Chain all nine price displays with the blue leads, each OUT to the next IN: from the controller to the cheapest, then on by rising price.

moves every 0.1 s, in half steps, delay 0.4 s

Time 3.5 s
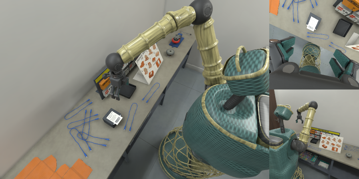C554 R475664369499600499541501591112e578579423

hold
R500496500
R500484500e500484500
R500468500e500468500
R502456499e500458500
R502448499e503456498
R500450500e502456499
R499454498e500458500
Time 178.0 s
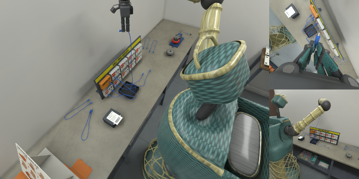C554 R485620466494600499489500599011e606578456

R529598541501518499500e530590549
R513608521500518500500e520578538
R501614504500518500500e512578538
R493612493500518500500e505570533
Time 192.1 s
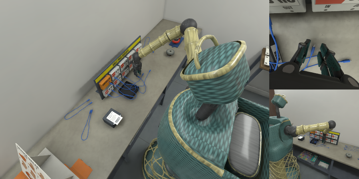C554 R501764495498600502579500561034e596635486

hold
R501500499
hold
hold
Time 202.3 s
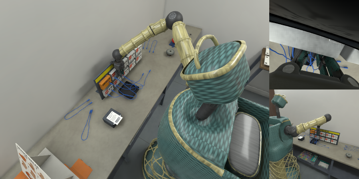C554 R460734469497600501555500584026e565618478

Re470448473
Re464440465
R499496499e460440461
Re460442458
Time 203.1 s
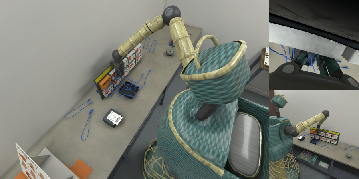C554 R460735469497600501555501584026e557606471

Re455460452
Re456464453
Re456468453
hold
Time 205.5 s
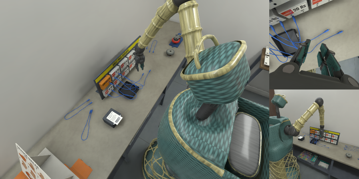C554 R508728481498600504596501529034e562568444

R561560566503550497500e488548540
R551568554501542499500e482552540
R536568538503532500500e478552538
R520564520503520500500e477548531
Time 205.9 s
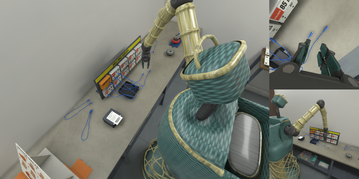C554 R523737497500600505599501484034e561573449

R507552505503510500500
R501536499
R499522499500500500500
R499510499
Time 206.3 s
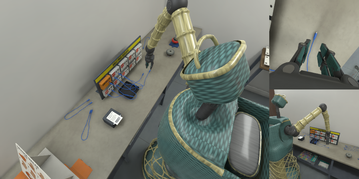C554 R533752507502600505590500457034e559585458

hold
hold
hold
hold
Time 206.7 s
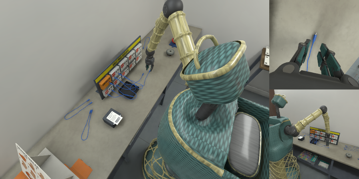C554 R533759508503600505589500454034e555591462

hold
R499506499500500500489
R496516498
R493532498
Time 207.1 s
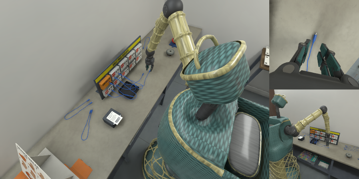C554 R533759508502600505589500454034e555592462

R492544499
R494546500
R497540500
R499526499
R500514497
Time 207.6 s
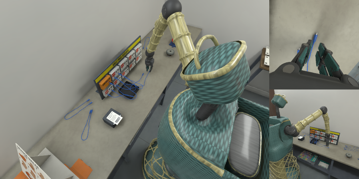C554 R532763507502600505589500454023e553595463

R500508497
R499506499
R499504499500500500490
R499504499500500500490
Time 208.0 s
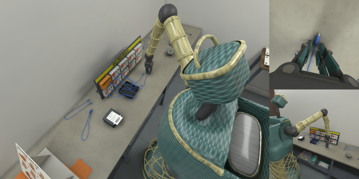C554 R532772508503600505589500454023e550602466

R500504500500500500481
hold
hold
hold
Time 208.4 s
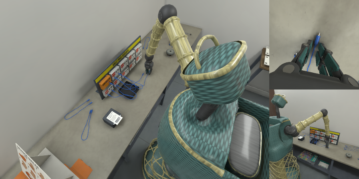C554 R532773507502600505589500454019e550602467

hold
hold
R503492500
R503478500
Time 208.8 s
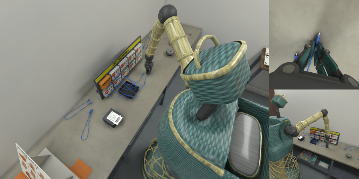C554 R531773507502600505589500454011e550603467

R499454499500496500500
R495432494501492499500
R488412487501478499500
R480402480499464499500e545426463
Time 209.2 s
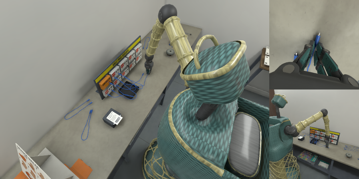C554 R532772508502600505589500454011e550602467

R473402473499456499500e550430463
R465410467499450499500
R456418459499444499500
R450426456499442499500
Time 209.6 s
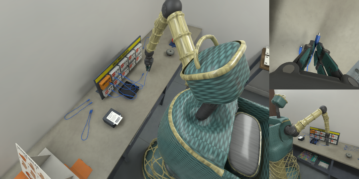C554 R530756506502600506594501466011e553591461

R443434454500440500500
R438444454499440501500
R429462456497442500500e523494499
R422484463499442499500e506512513
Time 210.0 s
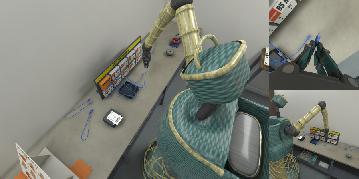C554 R522738498500600506600500504011e563577453

R426526474499442499500
R438566488499446501500
R453594499499450501500
R464600508499456501500
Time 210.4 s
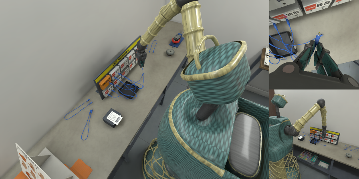C554 R508727489497600505589500547011e568571449

R474596510501470501500e460576546
R481586509501484501500e461566534
R487570506
R490554506
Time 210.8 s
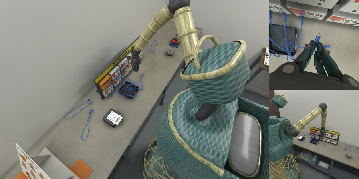C554 R495741487497600503563500577011e561583457

R493536504
R497520503
R500508500
hold
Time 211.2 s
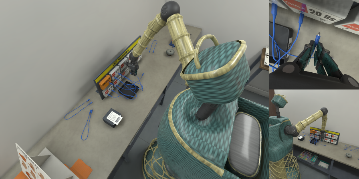C554 R491758489496600503554500584011e553597465

hold
hold
hold
hold
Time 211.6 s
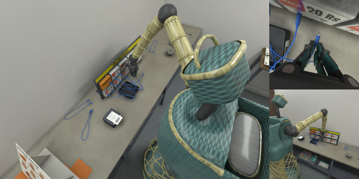C554 R491763490495600503555500584011e549601466

hold
R500498500
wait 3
R489500502
R477502507
R474502513
R478500514
R484498509
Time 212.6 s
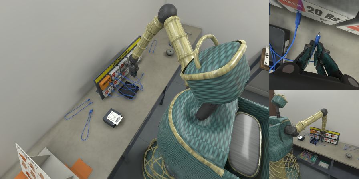C554 R491762490496600503555500584011e549601466

R487498506
R488498505
R487498506
R484498509
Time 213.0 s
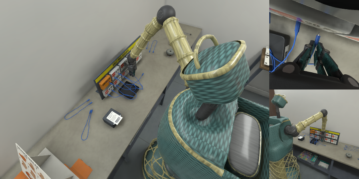C554 R486763492496600503555500584011e548604467

R478498514
R479500513
R479498513
hold
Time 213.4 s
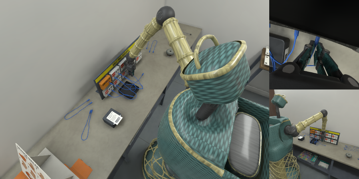C554 R484763493496600503555500584011e547605467

hold
R488498508497500497500
hold
hold
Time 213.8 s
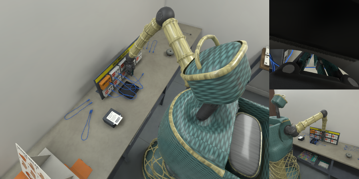C554 R482763495495600504555500583011e546606468

hold
hold
R493498504
R499498501498500494515e505508506
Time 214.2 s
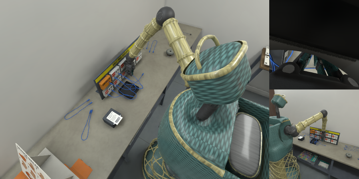C554 R482763495493600504555500583011e547606468

hold
R500498500
hold
hold
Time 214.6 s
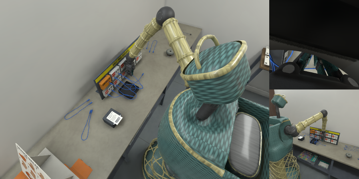C554 R482763495493600504555500583011e547605468

hold
R501490499497500497508
R509476495
R519454488
R528432480
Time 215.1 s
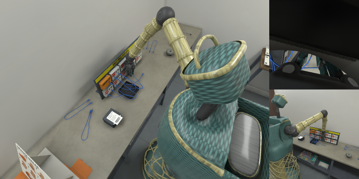C554 R482763495494600504555500583026e547606468

R534410470499504499500
R536398460499508499500e556416461
R530396444501514499500e547410448
R517402426501520499500e525410435
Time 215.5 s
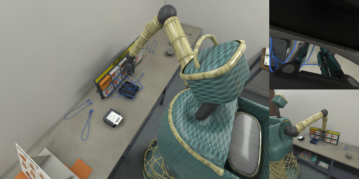C554 R484758494495600503555500583034e551602467

R497420409499524499500e492416424
R478442394499526499500e463428418
R459470387499528499500e433446418
R446488385499530499500e413462417
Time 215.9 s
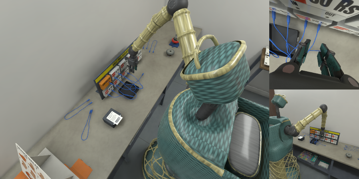C554 R491738485495600503560500580034e561584459

R439500386500532500500e403472415
R439504386500534500500
R439506386499536501500
R436508386499536501500
